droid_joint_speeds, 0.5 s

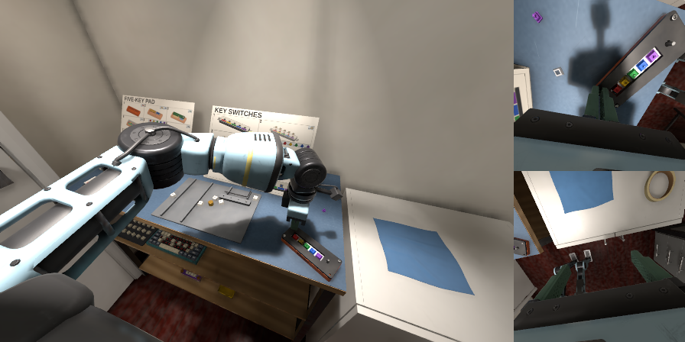R joints -3 114 41 115 -68 89 -141, 415 -378 201, 0 0 -100, 0 -100 0, 110. L joints 121 12 -104 82 97 -78 -21, 531 20 35, 0 0 -100, -100 0 0, 5. Torso joints 409. Base. Camera 195 27 469, 76 25 -60, 32 -95 0

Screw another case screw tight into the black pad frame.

[0.00, 0.00, 0.00, 0.00, 0.00, 0.00, 0.00, 0.00, -0.04, 0.01, 0.06, 0.00, -0.06, -0.04, -2.04, 1.00, 0.000, 0.000, 0.000, 0.000]
